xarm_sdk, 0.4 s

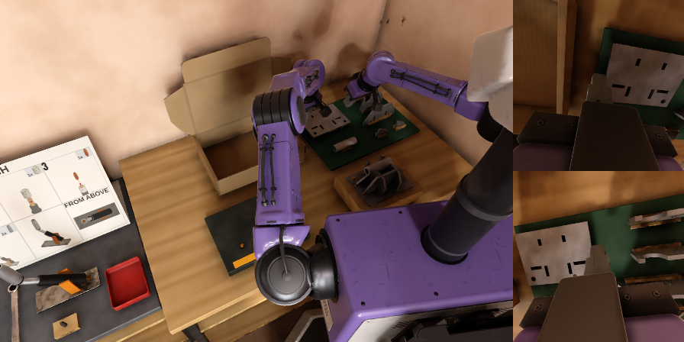R 711 -89 71, 37 20 -91, 36 -93 -5, 0. L 648 84 68, 15 0 -99, 33 -94 5, 0. Base. Camera -152 295 860, 61 -4 -79, -12 -99 -4
right.set_servo_cartesian([710.5, -88.9, 71.3, -176.8, -24.7, 20.0])
right.set_gripper_position(0)
left.set_servo_cartesian([648.4, 84.2, 68.0, 176.9, -8.2, 19.7])
left.set_gripper_position(0)
base.move(0.0, 0.0, 0.0)

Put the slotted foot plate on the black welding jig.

right.set_servo_cartesian([717.1, -84.1, 41.3, -176.7, -24.6, 19.9])
left.set_servo_cartesian([652.4, 82.6, 39.3, 177.2, -7.8, 20.2])
base.move(0.1, 0.0, 0.0)
